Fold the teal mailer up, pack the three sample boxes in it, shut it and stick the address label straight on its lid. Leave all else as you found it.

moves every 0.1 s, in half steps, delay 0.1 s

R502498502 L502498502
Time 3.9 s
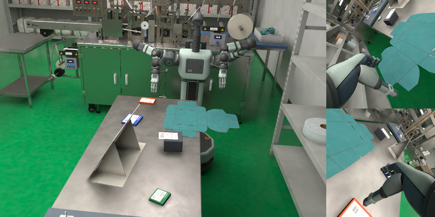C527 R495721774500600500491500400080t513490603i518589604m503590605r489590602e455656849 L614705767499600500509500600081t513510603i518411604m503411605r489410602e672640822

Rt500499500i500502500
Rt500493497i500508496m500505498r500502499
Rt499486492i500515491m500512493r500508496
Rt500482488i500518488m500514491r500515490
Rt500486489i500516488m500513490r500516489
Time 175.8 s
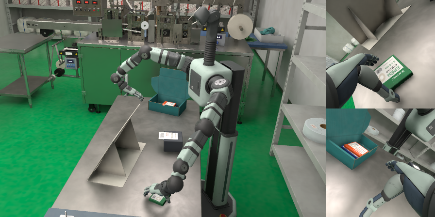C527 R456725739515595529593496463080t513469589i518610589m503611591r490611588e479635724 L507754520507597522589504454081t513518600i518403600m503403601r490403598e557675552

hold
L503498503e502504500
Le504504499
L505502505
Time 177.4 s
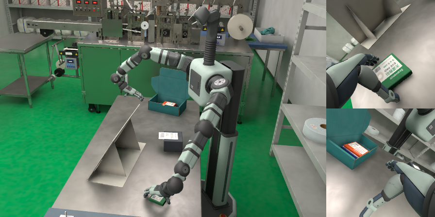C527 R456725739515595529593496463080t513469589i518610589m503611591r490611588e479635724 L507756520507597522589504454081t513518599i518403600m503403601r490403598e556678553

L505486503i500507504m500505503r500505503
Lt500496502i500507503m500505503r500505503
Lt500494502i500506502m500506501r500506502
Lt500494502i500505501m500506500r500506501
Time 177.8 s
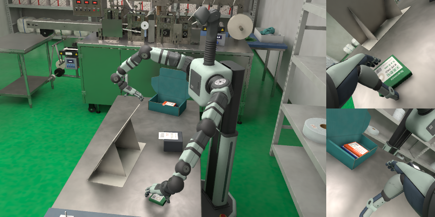C527 R456725739515595529593496463080t513469589i518610589m503611591r490611588e479635724 L507754520506597522589505454081t513514602i518412605m503409605r490409602e558675551

Li500504500m500505500r500505500
Lt500498501i500501499m500506500r500505500
Lt500499501i500499499m500506501r500505500
Lt500498501i500497498m500506500r500505500
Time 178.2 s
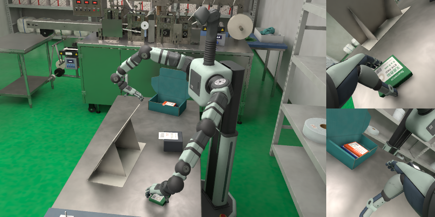C527 R456725739515595529593496463080t513469589i518610589m503611591r490611588e479635724 L507754520506597522589505454078t512509604i518420607m503417605r490416602e558675551

Lt500502499i500493498m500505500r500505500
Lm500505500r500505500
Lm500505500r500505500
Lt500501500i500496499m500505500r500505500
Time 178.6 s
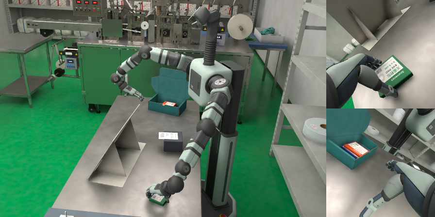C527 R456725739515595529593496463080t513469589i518610589m503611591r490611588e479635724 L507754520506597522589505454078t513511603i517417606m504423605r490422602e558675551

Lm500501500r500505500
Lt500486503i500501500r500499500
Lt500478504i500506502m500502500
Lt500476503i500509502m500505499r499500500
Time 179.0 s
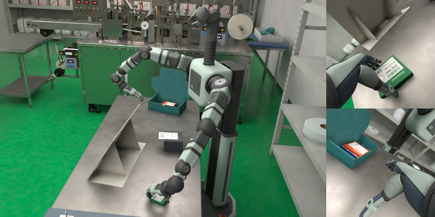C527 R456725739515595529593496463080t513469589i518610589m503611591r490611588e479635724 L507754520506597522589505454076t513508604i517416606m503423605r490424602e558675551

Lt499483502m500509499r500505500
Lt499484501i500504501m500511499
Lt498485501r501506500
L502494502r501506500
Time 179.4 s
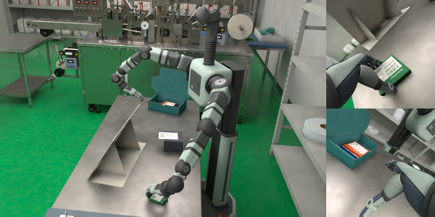C527 R456725739515595529593496463080t513469589i518610589m503611591r490611588e479635724 L507754520506597522589505454070t514503605i517420607m503422605r489422602e558675551

R503494503 L502478502t497485501
R509484504 L503462503
R523450507 L503468503
R537418510 Li500502500r500507500
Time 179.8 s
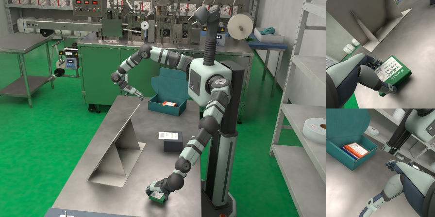C527 R457722739515595529593496463080t513469589i518610589m503611591r490611588e479634723 L507750520506597522589505454070t513504605i517421607m503423605r490423602e560670549

R546396515 L503496503
R548394515
R548390515 Lm501509499r501505500
R545392517
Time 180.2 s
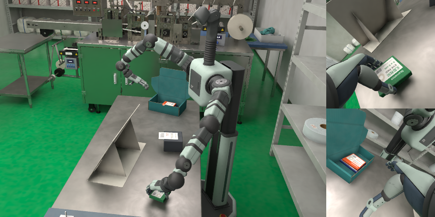C527 R466701742515595529593497463080t513469589i518610589m503611591r490611588e486616720 L507749520506597522589505454069t513505604i517422607m503424605r489424602e561669548

R545392517
R547396517
R547394517
R544400516
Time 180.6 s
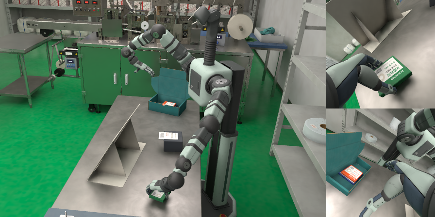C527 R476678745515595529593497463080t513469589i518610589m503611591r490611588e498600716 L507749520506597522589505454070t513505604i517422607m503424605r490424602e561669548

R528438513
hold
hold
hold
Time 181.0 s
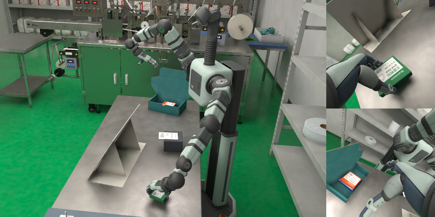C527 R480667747515594529593497463080t513469589i518610589m503611591r490611588e507593716 L508749520506597522589505454070t513505604i517422607m503424605r490424602e561669548

R502500502498500500500 Lt497484502
hold
hold
L504496501
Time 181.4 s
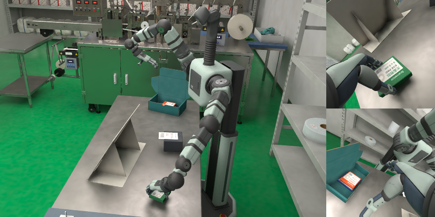C527 R480667747515595529593496463080t513469589i518610589m503611591r490611588e507592717 L507749520506597522589505454070t512506604i517422607m503424605r490424602e561669548

hold
hold
L501498504
hold
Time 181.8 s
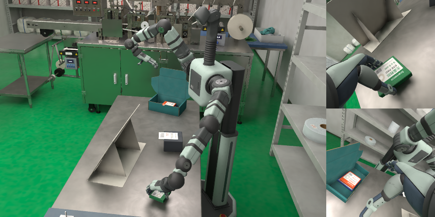C527 R480667747515595529593496463080t513469589i518610589m503611591r490611588e507593717 L507749520506597522589505454070t511506604i517422607m503424605r490424602e561669548

Lt500484502i500499500m501508500r500505501 B496502501
B486507505
B472514511
B459520516
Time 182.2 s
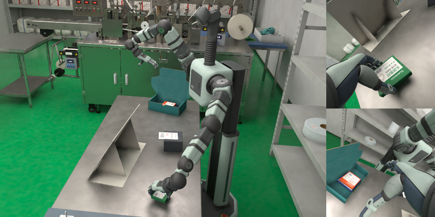C527 R482668746516595528593495464080t513469589i518610589m503611591r490611588e509593716 L512750519506597522589505455070t512505604i517421607m504423606r490424603e564669548

B452523518
B452523518
B459520516
R487508503 B469515512
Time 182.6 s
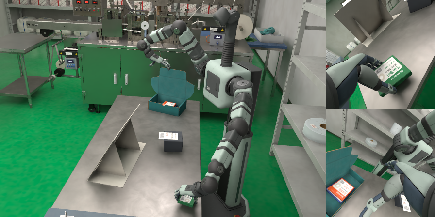C527 R503666738513595530595497469080t513469589i518610589m503611591r490611588e528592710 L544749513504597523591506460070t513505604i517421607m504423606r490424603e591668544

B484507506
B495500502
B496495502
B489491505
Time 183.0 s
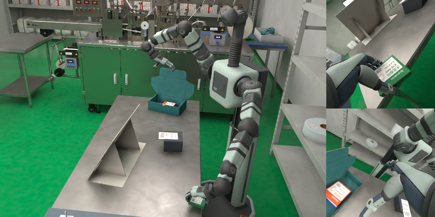C527 R507667736513595530596496471080t513469589i518610589m503611591r490611588e535593709 L552749512504597523592505461070t513505604i517421607m504423606r490424603e603669544

B482487508
B475483510
B470479512
B465475514
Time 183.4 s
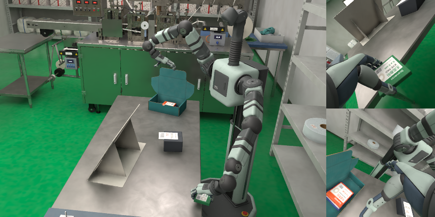C527 R511667742512595530596496473080t513469589i518610589m503611591r490611588e539592714 L561749519503597523593505464070t513505604i517421607m504423606r490424603e610668551

B461471516
B457468518
B454466519
B450464521
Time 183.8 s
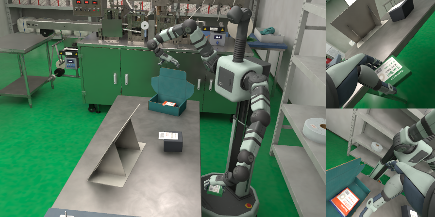C527 R517667755511595531597496478080t513469589i518610589m503611591r490611588e547593728 L578750535503597523595505468070t513505604i517421607m504423606r490424603e625668568

B447461522
Lt499485502i499502500m500509499r501505500 B444459523
B443458523
B442456525
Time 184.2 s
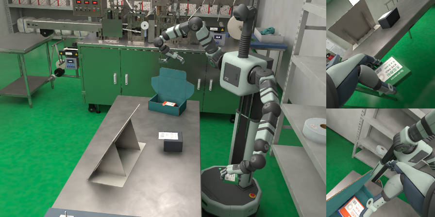C527 R526667773509595531599496484080t513469589i518610589m503611591r490611588e557593747 L602749558501597523597505475070t513505605i517421607m503423606r490424603e645669593

B440455526
B441456525
B440456524
B442457524
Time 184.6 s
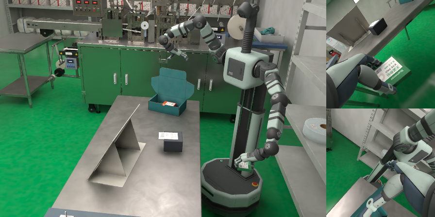C527 R534667794506595532600496492080t513469589i518610589m503611591r490611588e567593770 L625749585499597523598505482070t513505605i517421607m503423606r490424603e666669623

B443458524
B446460523
B448461522
B450463520
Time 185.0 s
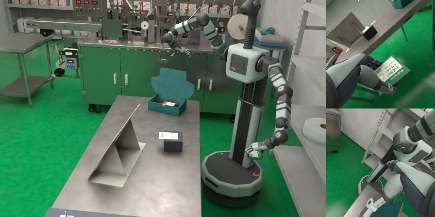C527 R540667814504595532600496499080t513469589i518610589m503611591r490611588e574593793 L646749611497597523599505489070t513505605i517421607m503423606r490424603e684669653

B454466519
B459470517
B463473516
B467477513
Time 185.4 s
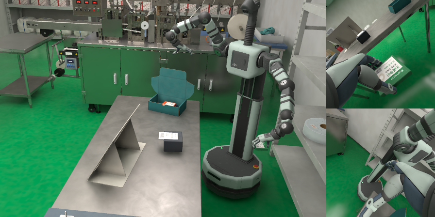C527 R543667830502595532600496504080t513469589i518610589m503611591r490611588e579593811 L660749634496597523600505494070t513505605i517421607m503423606r490424603e696669678

B472480511
B478484509
B484488507
B489492505
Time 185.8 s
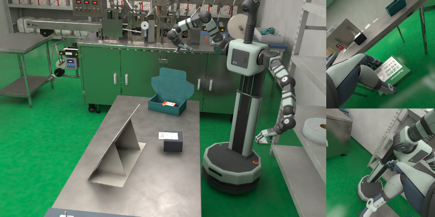C527 R545667840501595532600496507080t513469589i518610589m503611591r490611588e582593823 L668749647495597523600505497070t513505605i517421607m503423606r490424603e703669694

hold
B498496502
B498489504
Lt498485502i501501501r500505500 B496477508
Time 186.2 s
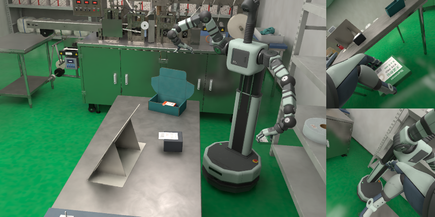C527 R545667841501595533600496508080t513469589i518610589m503611591r490611588e582593826 L670750650495597523600505498070t513505605i517421607m503423606r490424603e705669698

B495467511
B493457514
B492450517
B491443519
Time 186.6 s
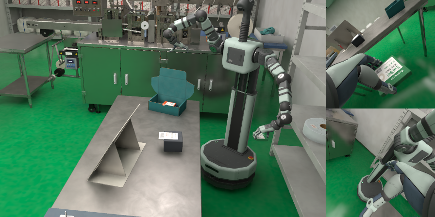C527 R535667849500595532599496512080t513469589i518610589m503611591r490611588e574593834 L667749662494597523600505502070t513505605i518421607m503423606r490424603e702668709

B490439521
B489434523
B489433523
B489430523
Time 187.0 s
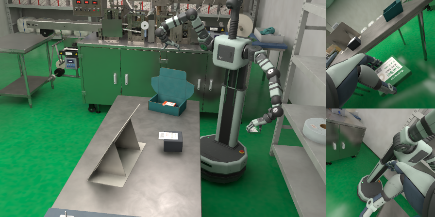C527 R518667861498595532598496518080t513469589i518610589m503611591r490611588e558593848 L661749684493597522600505508070t513505605i518421607m503423606r490424603e693669732

B490431523
B490434523
B491439521
B491444519
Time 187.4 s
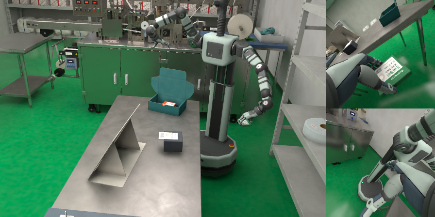C527 R497667875496595532597496525080t513469589i518610589m503611591r490611588e539593864 L652749707492597521599505515070t513505605i518421607m503423606r490424603e681669757

B492452517
L504500501 B493460514
B495469511
B497479507
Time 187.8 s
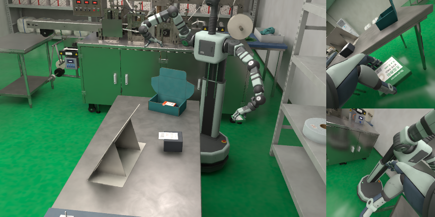C527 R483667882494595532596496529080t513469589i518610589m503611591r490611588e524593874 L645749722491597521598505519070t513505605i518421607m503423606r490424603e671669775

B498489504
hold
hold
hold
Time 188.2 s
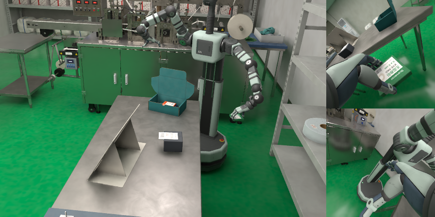C527 R480667883494595532595496530080t513469589i518610589m503611591r490611588e520593877 L644749725491597521598505520070t513505605i518421607m503423606r490424603e668669780

hold
hold
hold
B502497501
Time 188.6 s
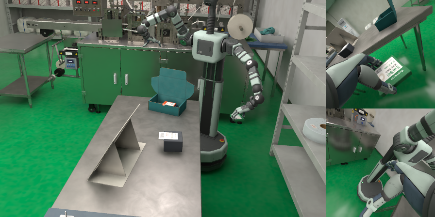C527 R481667883494595532595496530080t513469589i518610589m503611591r490611588e520593877 L645749725490597521598505520070t513505605i518421607m503423606r490424603e669669780

B509490505
B518481510
B527471515
B534463518
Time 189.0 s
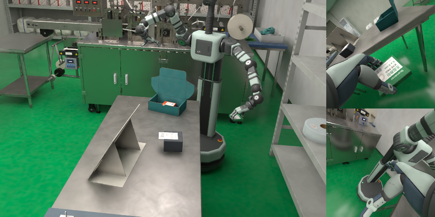C527 R475666880493595532595497532080t513469589i518610589m503611591r490611588e515593875 L642749724489597521597506522070t513505605i518421607m503423606r490424603e665669780

B540457521
B542455523
B544453525
B543454524
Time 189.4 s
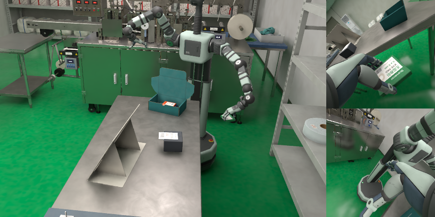C527 R450668866492595531592496538080t513469589i518610589m503611591r490611588e493593865 L626749721489597520596505528070t513505605i518421607m503423606r490424603e648669778

B541456522
B536461520
B529469516
B521477512
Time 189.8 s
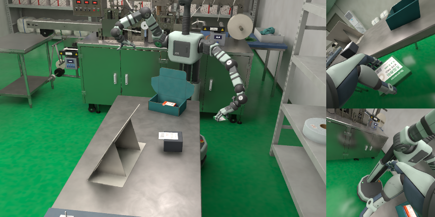C527 R428668851490595531590496544080t513469589i518610589m503611591r490611588e471593852 L613749718488597520594505535070t513505605i518421607m503423606r490424603e631669776

B512487507
hold
hold
hold
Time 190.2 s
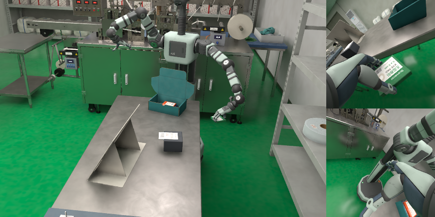C527 R422667847489595530589496545080t513469589i518610589m503611591r490611588e463592847 L610749717487597519593505536070t513505605i518421607m503423606r490424603e626668775

hold
hold
hold
hold
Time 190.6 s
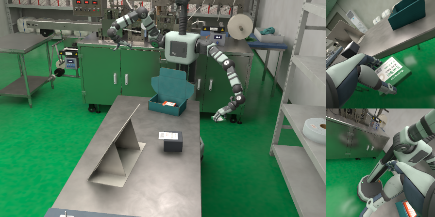C527 R423667846489595530589496545080t513469589i518610589m503611591r490611588e463593847 L611749717487597519593505536070t513505605i518421607m503423606r490424603e625669775

hold
hold
Li499501500m501508500r501505500
hold
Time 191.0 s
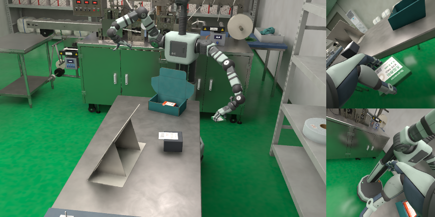C527 R423667847489595530589496545080t513469589i518610589m503611591r490611588e463593847 L611749717487597519593505536070t513505605i518421607m503423606r490424603e625669775

R498508502e496510501 L497504503e496510499
R499522504e496524501 L497520503e496526499
R499538504e496538499 L499536504e494542499
R499550504e497548495 L502548502e490554498
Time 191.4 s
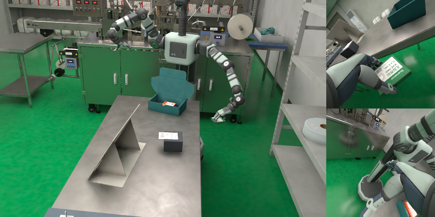C527 R423670847489595530589496545080t513469589i518610589m503611591r490611588e463595847 L611753717487597519593505536070t513505605i517421607m504423606r490423603e625671775

R500554502e497550495 L500552502e490558498
R502552502e497550497 L499550504e492556498
R501546504e496546499 L499542504e496548499
R499534504e497540505 L499530504e502536498
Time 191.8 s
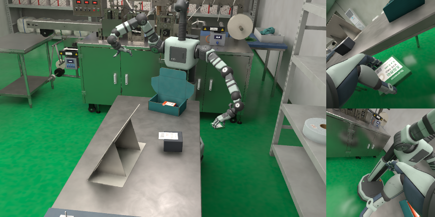C527 R423682846489595530589496545080t513469589i518610589m503611591r490611588e463605846 L611764717487597519593505536070t513505605i517421607m504423606r490423603e624682775

R499518504e498528510 L499516504e504520499
L500502502e500508498
hold
hold
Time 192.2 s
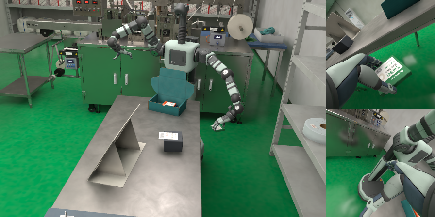C527 R423685847489595530589496545080t513469589i518610589m503611591r490611588e463610847 L611767717487597519593505536070t513505605i517421607m504423606r490423603e625687775

hold
L476456513500510500500
L453414526498518500500
L436398539498522498500
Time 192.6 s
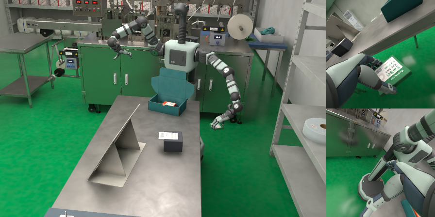C527 R423685846489595530589496545080t513469589i518610589m503611591r490611588e463610847 L607762718488597520595506532070t513505605i517421607m504423606r490423603e627683775

L424408544500524498500
L416418544500524500500
L409426547500522500500
L404434550500524498500
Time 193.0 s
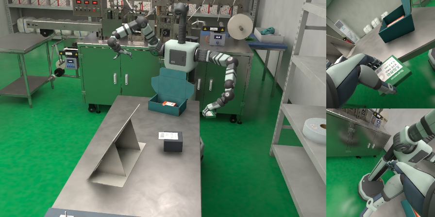C527 R423685847489595530589496545080t513469589i518610589m503611591r490611588e463610847 L591743726491597521599505516070t513505605i517421607m504423606r490423603e632664777

L402440551500524498500e481468494
L398448553500524500500
L397454554500522500500
L393462554500522500500
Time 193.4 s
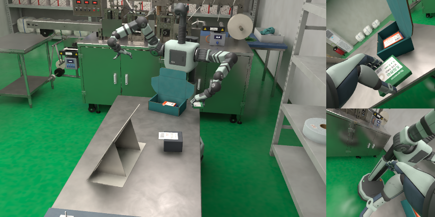C527 R423685847489595530589496545080t513469589i518610589m503611591r490611588e463611847 L570732736496597522600505499070t513505605i517421607m504423606r490423603e629656777

L389468555500524500500
L389478555502524500500
L389484555502524500500
L389496555500522500500e420502473
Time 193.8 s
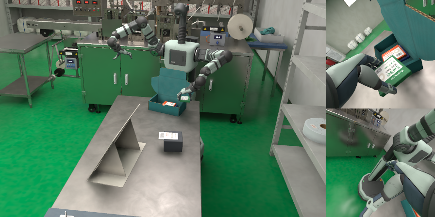C527 R423685847489595530589496545080t513469589i518610589m503611591r490611588e463610847 L546726747500597523598504482070t513505605i517421607m504423606r490423603e619651773

L387504554500524500500e412508474
L389516553500522500500e403514478
L394520550500522500500t498484501i501501500m500509499r500505500e401518484
L431516533500514500500e428516492
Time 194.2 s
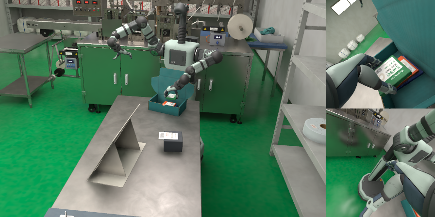C527 R423685847489595530589496545080t513469589i518610589m503611591r490611588e463610847 L522728757504597523594504465070t513505605i517421607m504423606r490423603e600652768

L476506513
L502500502500500502500
hold
hold
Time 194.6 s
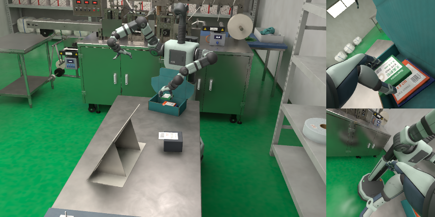C527 R423685847489595530589496545080t513469589i518610589m503611591r490611588e463610847 L516729760505597523592504461070t513504604i518421607m503423606r490423602e592654766

hold
hold
L502500498
hold
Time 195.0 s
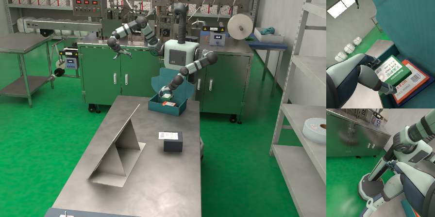C527 R423685847489595530589496545080t513469589i518610589m503611591r490611588e463610847 L516729760505597523592504461070t513504604i518421607m503423606r490423602e592654766

hold
L502500500
hold
L503504507
L507516522500502500500
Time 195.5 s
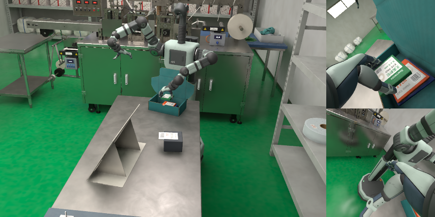C527 R423685847489595530589496545080t513469589i518610589m503611591r490611588e463610847 L516730759505597523592504461070t513504604i518421607m503423606r490423602e592654766

L511534531
L511550525500502500500
L506554512
L501552504
